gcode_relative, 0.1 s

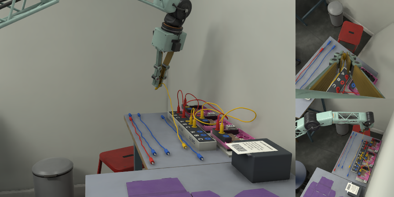R 857 684 162, -17 31 -94, 86 50 1, 10. Base. Camera 550 -659 385, 19 96 -21, 98 -19 0

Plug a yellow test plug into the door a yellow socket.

G91 G1 X2.9 Y-3.3 Z-0.2 A-3.4 B-2.6 C4.9 S0.0
